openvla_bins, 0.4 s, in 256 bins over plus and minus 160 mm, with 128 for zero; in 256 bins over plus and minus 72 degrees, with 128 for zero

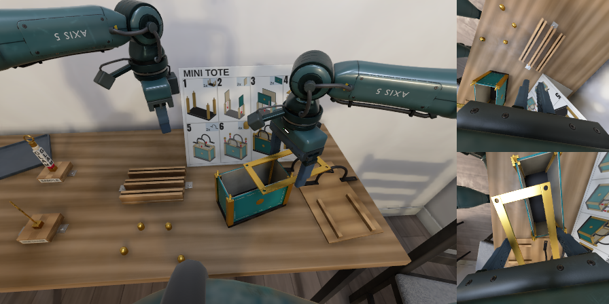R 130 30 488, 0 73 69, -40 -63 66, 89. L -148 -64 507, 0 72 69, -39 -63 67, 17. Base. Head -9 43. Camera 525, 0 -73 -69

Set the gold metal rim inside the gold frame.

82 128 139 127 128 128 184 128 128 128 128 128 128 39 128 128 128 128 128
